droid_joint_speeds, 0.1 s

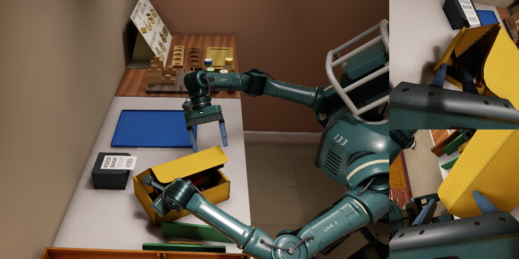R joints 96 18 -72 66 -61 93 -23, 500 4 208, -23 54 -81, 94 -10 -33, 87. L joints 71 34 -53 70 -87 69 -8, 641 139 103, 34 -66 -68, -62 -69 36, 34. Torso joints 277. Base. Camera 492 1126 1005, 4 -84 -55, -100 -5 -1

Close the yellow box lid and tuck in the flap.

[0.00, 0.00, 0.00, 0.00, 0.00, 0.00, 0.00, 0.21, -0.12, 0.08, 0.09, 0.14, 0.02, -0.18, -0.66, 0.69, 0.000, 0.000, 0.000, 0.00]
